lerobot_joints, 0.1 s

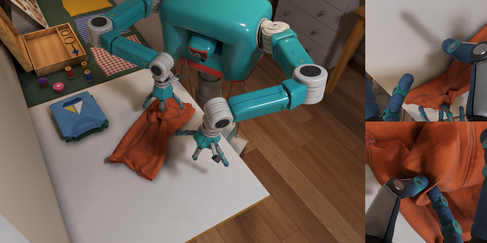R joints 90 28 -77 103 88 -86 63, 385 -18 65, 1 -1 -100, 87 49 1, 2, tips 0 -6 123, 75 0 122, 0 9 125, -75 0 122. L joints 91 60 -82 86 -71 77 43, 534 235 131, 1 -21 -98, 100 2 0, 50, tips 0 32 124, 96 0 108, 0 -31 123, -96 0 108. Torso joints 369. Base. Camera 1077 497 982, -55 -34 -76, -53 85 0
{"right_j1.pos": 90.1, "right_j2.pos": 27.9, "right_j3.pos": -77.2, "right_j4.pos": 102.8, "right_j5.pos": 88.4, "right_j6.pos": -86.1, "right_j7.pos": 63.4, "right_grip.pos": 1, "right_thumb_x.pos": 0.0, "right_thumb_y.pos": -6.4, "right_thumb_z.pos": 123.3, "right_index_x.pos": 74.8, "right_index_y.pos": 0.0, "right_index_z.pos": 122.1, "right_middle_x.pos": 0.0, "right_middle_y.pos": 8.8, "right_middle_z.pos": 124.5, "right_ring_x.pos": -75.2, "right_ring_y.pos": 0.0, "right_ring_z.pos": 121.7, "left_j1.pos": 91.5, "left_j2.pos": 60.4, "left_j3.pos": -81.6, "left_j4.pos": 85.7, "left_j5.pos": -70.6, "left_j6.pos": 76.9, "left_j7.pos": 43.2, "left_grip.pos": 40, "left_thumb_x.pos": 0.0, "left_thumb_y.pos": 32.2, "left_thumb_z.pos": 123.6, "left_index_x.pos": 96.5, "left_index_y.pos": 0.0, "left_index_z.pos": 108.3, "left_middle_x.pos": 0.0, "left_middle_y.pos": -31.4, "left_middle_z.pos": 123.4, "left_ring_x.pos": -96.1, "left_ring_y.pos": 0.0, "left_ring_z.pos": 108.4, "t1.pos": 369.4, "forward.pos": 0.0, "left.pos": 0.0, "turn_left.pos": 0.0}

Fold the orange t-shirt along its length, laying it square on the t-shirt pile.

{"right_j1.pos": 92.6, "right_j2.pos": 27.0, "right_j3.pos": -76.9, "right_j4.pos": 101.5, "right_j5.pos": 90.7, "right_j6.pos": -86.4, "right_j7.pos": 63.5, "right_grip.pos": 0, "right_thumb_x.pos": 0.0, "right_thumb_y.pos": 1.7, "right_thumb_z.pos": 118.8, "right_index_x.pos": 74.9, "right_index_y.pos": 0.0, "right_index_z.pos": 122.0, "right_middle_x.pos": 0.0, "right_middle_y.pos": -6.3, "right_middle_z.pos": 116.1, "right_ring_x.pos": -75.8, "right_ring_y.pos": 0.0, "right_ring_z.pos": 121.4, "left_j1.pos": 91.6, "left_j2.pos": 60.4, "left_j3.pos": -81.6, "left_j4.pos": 85.7, "left_j5.pos": -70.6, "left_j6.pos": 76.9, "left_j7.pos": 43.3, "left_grip.pos": 40, "left_thumb_x.pos": 0.0, "left_thumb_y.pos": 32.6, "left_thumb_z.pos": 122.9, "left_index_x.pos": 96.5, "left_index_y.pos": 0.0, "left_index_z.pos": 108.6, "left_middle_x.pos": 0.0, "left_middle_y.pos": -31.2, "left_middle_z.pos": 123.5, "left_ring_x.pos": -96.7, "left_ring_y.pos": 0.0, "left_ring_z.pos": 108.9, "t1.pos": 368.7, "forward.pos": -0.2, "left.pos": 0.0, "turn_left.pos": 0.0}
